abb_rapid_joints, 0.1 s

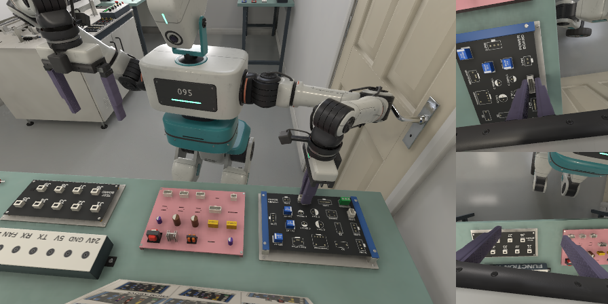R joints 155 36 -114 101 -38 100 -122, 334 -165 241, 0 0 -100, 0 100 0, 128. L joints 97 87 -75 121 -78 108 -44, 326 401 50, 0 0 -100, -98 -17 0, 14. Torso joints 196. Base. Camera 753 302 583, -70 -19 -69, -25 97 -1
T_ROB_R: MoveAbsJ [154.7,35.9,-113.8,100.9,-37.9,99.6,-121.7], vmax, fine, tool0;
T_ROB_R: g_MoveTo 128.0;
T_ROB_L: MoveAbsJ [96.7,87.1,-74.9,120.7,-78.1,108.3,-44.4], vmax, fine, tool0;
T_ROB_L: g_MoveTo 13.9;
Set_torso [196.4];
Set_base [0.0,0.0,0.0];

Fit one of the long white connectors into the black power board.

T_ROB_L: MoveAbsJ [96.3,87.3,-75.1,120.8,-78.5,107.6,-44.6], vmax, fine, tool0;
T_ROB_L: g_MoveTo 8.1;
Set_base [-0.1,0.0,0.0];
